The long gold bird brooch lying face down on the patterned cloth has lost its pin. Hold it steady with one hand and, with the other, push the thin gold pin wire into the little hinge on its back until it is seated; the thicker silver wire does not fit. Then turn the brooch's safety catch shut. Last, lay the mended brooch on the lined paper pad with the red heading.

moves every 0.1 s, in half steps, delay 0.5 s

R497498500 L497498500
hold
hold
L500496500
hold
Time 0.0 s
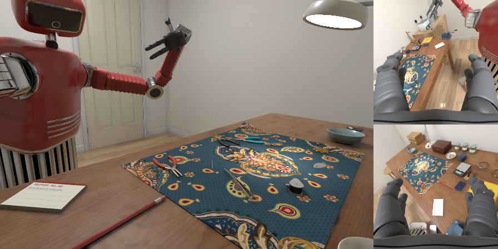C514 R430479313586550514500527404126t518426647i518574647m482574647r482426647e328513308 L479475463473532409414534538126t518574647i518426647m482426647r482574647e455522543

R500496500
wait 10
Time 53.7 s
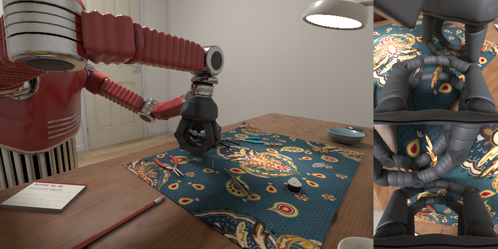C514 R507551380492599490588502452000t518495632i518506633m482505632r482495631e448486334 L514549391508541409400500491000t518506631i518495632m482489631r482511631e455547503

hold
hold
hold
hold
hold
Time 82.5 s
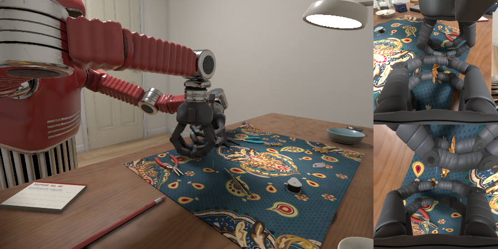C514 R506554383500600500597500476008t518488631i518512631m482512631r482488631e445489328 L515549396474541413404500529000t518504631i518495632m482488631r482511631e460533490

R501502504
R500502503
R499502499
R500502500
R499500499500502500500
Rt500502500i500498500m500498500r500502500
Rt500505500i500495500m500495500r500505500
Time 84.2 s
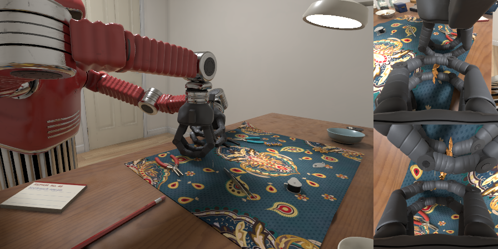C514 R506555384500600500597500474000t518494632i518506632m482506631r482494632e445489329 L515549396474541413404500529000t518504631i518495632m482488631r482511631e460533490

hold
Rm500476481
Rr500525480
hold
hold
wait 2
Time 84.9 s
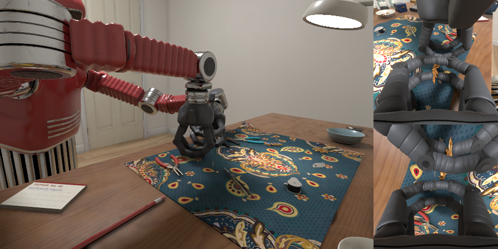C514 R506555384500600500597500474000t518495631i518506631m482505631r482495631e445489329 L515549396474541413404500529000t518504631i518495632m482488631r482511631e460533490

R499498501
R499494501
R499490501
R499486499
R499486499
R499488499
R499490501
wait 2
R499498499
hold
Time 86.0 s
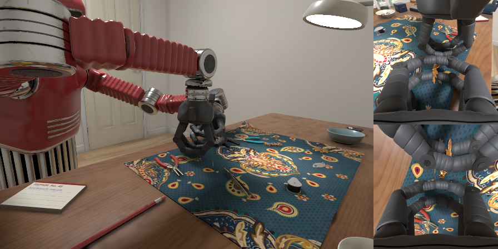C514 R506553384499600500597501474000t518495631i518506631m482505631r482495631e445489329 L515549396474541413404500529000t518504631i518495632m482488631r482511631e460533490

hold
R499496499499502499500
R500494497496504496500
R499490496494508492500
R497488494493512490500 L500500500
R497490494490514487500
R500494497487516487500e499482504
R500494500487518487500 L497502500
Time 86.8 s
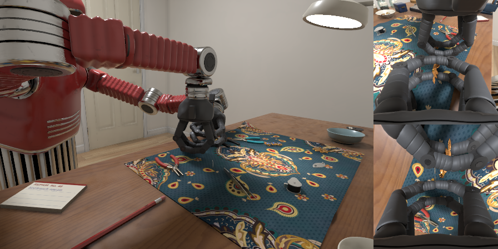C514 R506552383500600499596500473000t518495631i518506631m482505631r482495631e445488329 L515549396474541413404500529000t518504631i518495632m482488631r482511631e460533490

R500492500487516487500
R499494499486516486500
R500496500486516486500 L500504500
R500498503486514486500
R500496503487514487500
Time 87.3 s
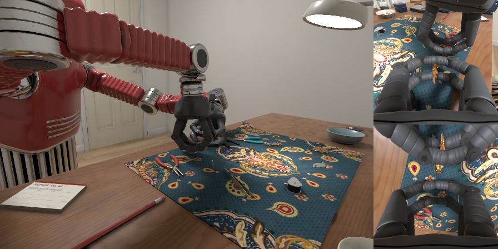C514 R507551382509599490592488462000t518495631i518506631m482505631r482495631e444484329 L515550396474541413404500529000t518504631i518495632m482488631r482511631e460534490

R501498501490512490500
R501498501493508493500
R501500501493504496500
R501500504494504497500
R501500504497504497500
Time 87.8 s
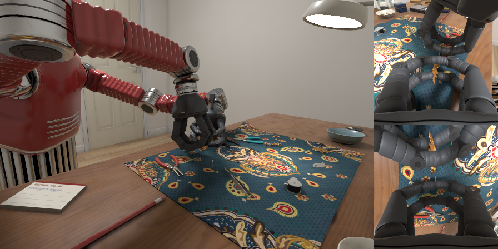C514 R507550382519595476583471453000t518495631i518506631m482505631r482495631e446482332 L515550396474541413404501529000t518504631i518495632m482488631r482511631e460533489

R500500503497504497500
hold
hold
R500498500
hold
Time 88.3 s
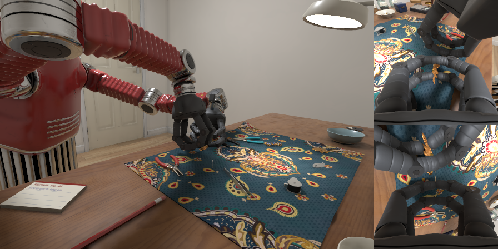C514 R508550382522593469579464449000t518495631i518506631m482505631r482495631e447481335 L515550396474541413404501529000t518504631i518495632m482488631r482511631e460533489

hold
R501498501
R500498503
R500498503
R500498503
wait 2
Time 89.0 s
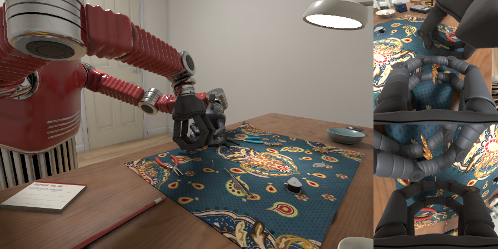C514 R508550383523592468578463449000t518495631i518506631m482505631r482495631e448481336 L515550396474541413404500529000t518504631i518495632m482488631r482511631e460533489

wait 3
R499498499
R497498497
R496498496
R494498497
R493498499
hold
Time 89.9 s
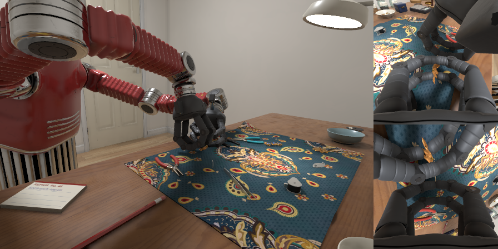C514 R508551383523592468578463449000t518495631i518506631m482505631r482495631e448481336 L515550396474541413404500529000t518504631i518495632m482488631r482511631e460533489

R499498501
R500498503
hold
hold
hold
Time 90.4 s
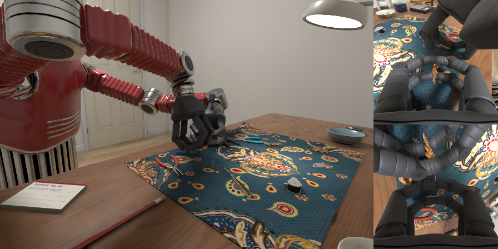C514 R507551383523592468578463449000t518495631i518506631m482505631r482495631e447481335 L515550396474541413404500529000t518504631i518495632m482488631r482511631e460533489

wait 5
R500498503
hold
R500498503
R501498501
hold
hold
hold
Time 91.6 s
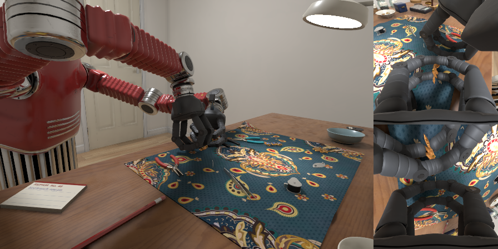C514 R507551383523592468578463449000t518495631i518506631m482505631r482495631e448481336 L515550396474541413404500529000t518504631i518495632m482488631r482511631e460533489

hold
hold
hold
hold
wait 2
R499496499
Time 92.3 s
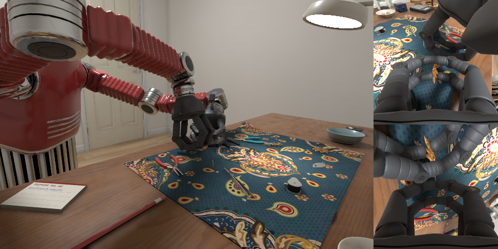C514 R507551384523592468578463449000t518495631i518506631m482505631r482495631e448481336 L515550396474541413404501528000t518504631i518495632m482488631r482511631e460533489

hold
hold
R500498500
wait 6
R500498500
hold
R501498501
R500498503
hold
hold
R500498500
hold
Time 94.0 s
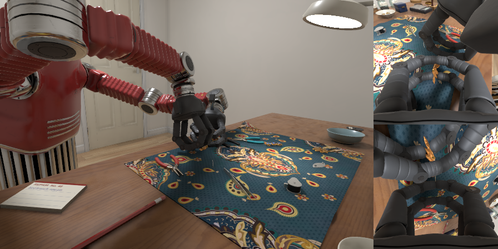C514 R508551383523592468578463449000t518495631i518506631m482505631r482495631e448481336 L515550396474541413404501529000t518504631i518495632m482488631r482511631e460533489

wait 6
R500498503
hold
hold
hold
hold
hold
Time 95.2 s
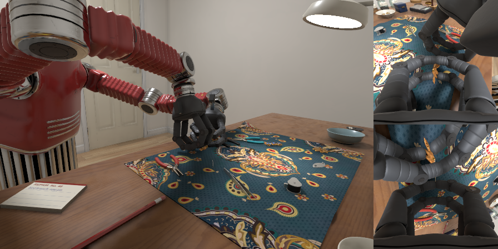C514 R508551384523592468578463449000t518495631i518506631m482505631r482495631e448481336 L515550396474541413404501529000t518504631i518495632m482488631r482511631e460533489

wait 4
R497498497
R496498496
R494496494499500501500
R496496496
R497498497499500501500
R499500499499500501500
hold
R501498501
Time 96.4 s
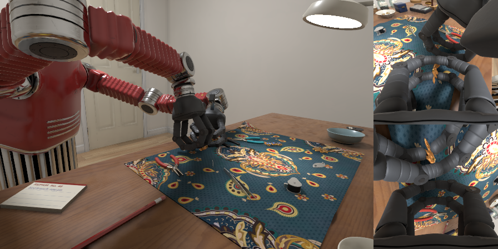C514 R508551384523592468577463449000t518495631i518506631m482505631r482495631e448481336 L515550396474541413404501529000t518504631i518495632m482488631r482511631e460533489

hold
hold
hold
hold
hold
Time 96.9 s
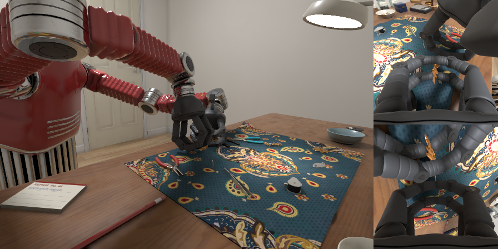C514 R507551383522592467578463449000t518495631i518506631m482505631r482495631e448481336 L515550396474541413404501529000t518504631i518495632m482488631r482511631e460533489

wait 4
R500498503
hold
R501498501
R501498501
hold
hold
hold
L497504500
hold
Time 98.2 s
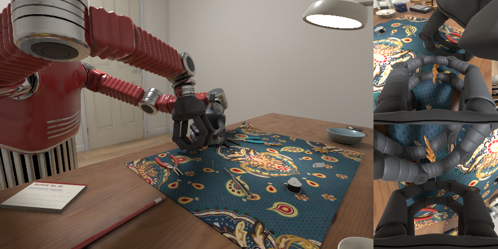C514 R508551384522592467578463449000t518495631i518506631m482505631r482495631e449481337 L515550396474541413404501528000t518504631i518495632m482488631r482511631e460533490

hold
hold
hold
hold
hold
R501498504
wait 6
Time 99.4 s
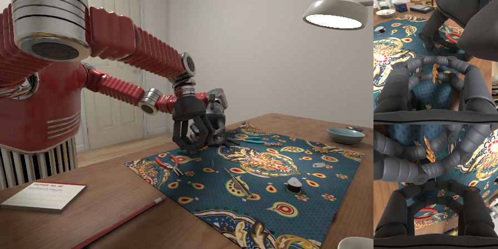C514 R508551384522592467578463449000t518495631i518506631m482505631r482495631e449481337 L515550396474541412404501528000t518504631i518495632m482488631r482511630e460533490

hold
hold
hold
hold
hold
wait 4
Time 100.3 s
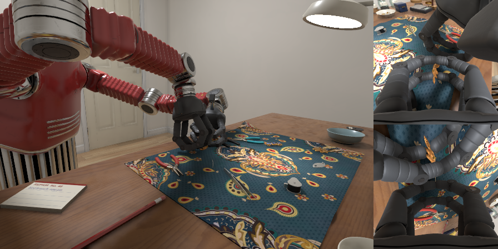C514 R508551384522592467578463449000t518495631i518506631m482505631r482495631e449481337 L515550396474541413404501528000t518504631i518495632m482488631r482511631e460533490

R500496500
R499496499
R497496497
R496496496
hold
hold
R500498500
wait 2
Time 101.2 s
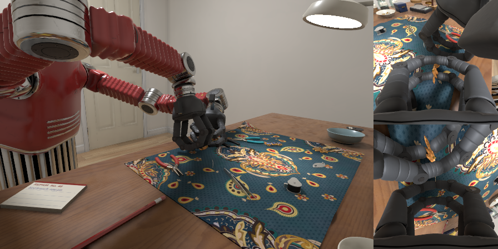C514 R507551383522592467578463449000t518495631i518506631m482505631r482495631e448481337 L515550396474541413404501528000t518504631i518495632m482488631r482511630e460533490

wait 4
R499498501
hold
hold
hold
R501498501
hold
hold
R497496500
hold
hold
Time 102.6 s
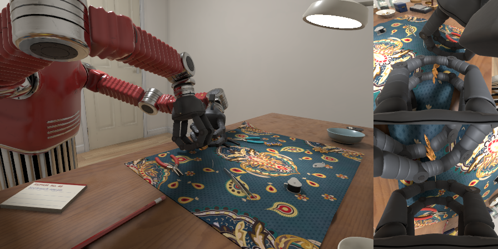C514 R507551383522592467578463449000t518495631i518506631m482505631r482495631e448481337 L515550396474541413404501528000t518504631i518495632m482488631r482511630e460533490

hold
R500498500
hold
hold
hold
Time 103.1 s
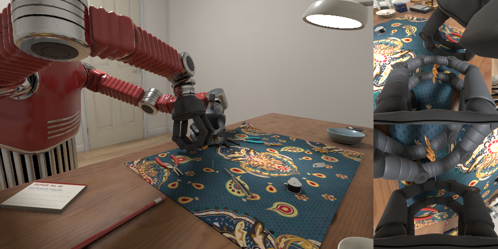C514 R507551384522592467578463449000t518495631i518506631m482505631r482495631e449481337 L515550396474541413404501529000t518504631i518495632m482488631r482511630e460533490

R501496501
hold
hold
hold
R500498503
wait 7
R500500500
R499500499
R497498497
R496498496
hold
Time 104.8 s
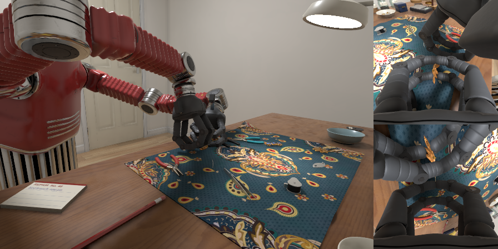C514 R508551384522592467578463449000t518495631i518506631m482505631r482495631e449481337 L515550396474541413404501528000t518504631i518495632m482488631r482511630e460533490

hold
R500498500
R501498501
hold
hold
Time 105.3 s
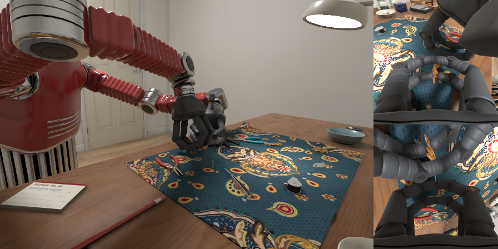C514 R507551383522592467578463449000t518495631i518506631m482505631r482495631e448481336 L515550396474541413404501528000t518504631i518495632m482488631r482511630e460533490

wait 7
R500498500
hold
hold
hold
R500498503
hold
hold
R501498501
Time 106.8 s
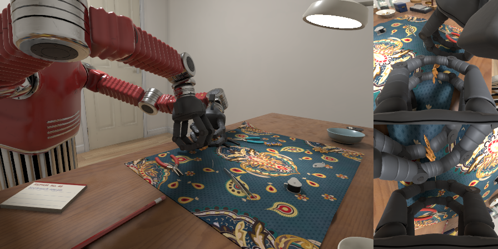C514 R508551383522592467578463449000t518495631i518506631m482505631r482495631e449482337 L515550396474541413404501528000t518504631i518495632m482488631r482511630e460533490

hold
hold
hold
hold
hold
hold
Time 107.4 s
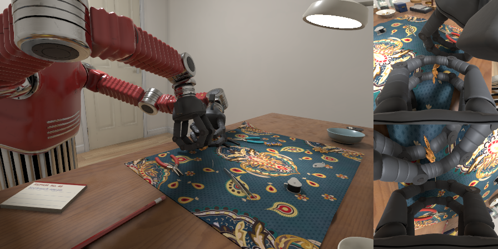C514 R508551384522592467578463449000t518495631i518506631m482505631r482495631e449482337 L515550396474541413404501528000t518504631i518495632m482488631r482511630e460533490

R500498503
R501498504
hold
R501498504
R501498504
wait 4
R499498501
R499498499
R497496497
R496496496
R497494497
R499494499
hold
